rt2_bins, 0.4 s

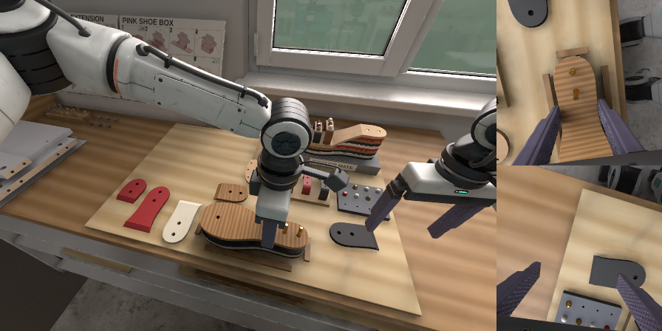R 430 -264 79, 0 0 -100, -8 100 0, 119. L 383 10 67, 0 0 -100, -100 6 0, 57. Base. Camera 150 15 481, 70 13 -70, 19 -98 0

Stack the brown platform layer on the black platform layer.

0 128 128 128 128 128 128 18 128 128 114 128 128 128 161 128 128 128
